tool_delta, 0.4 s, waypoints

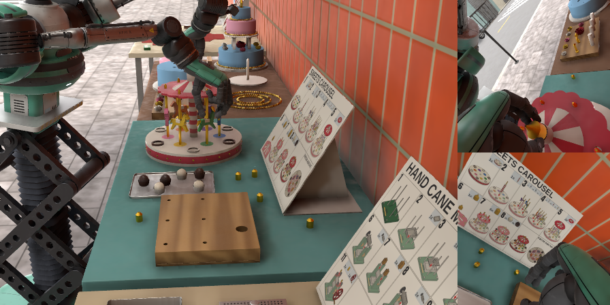R -38 384 1246, 0 100 0, 100 0 -1, 21, tips 13 20 124, 21 55 126, 7 57 125, -10 40 66, -22 39 59. L -110 351 1582, -1 100 0, 72 1 -69, 18, tips 14 -33 124, 23 -67 125, 6 -65 125, -10 -43 56, -22 -42 51. Base. Camera 573, 0 37 93, 100 1 0

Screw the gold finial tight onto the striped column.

R500500500500500500499t500500500i500500500m500500500r500500500l500500500 L500498498501501491487t500499500m500500500r500500500l501501500
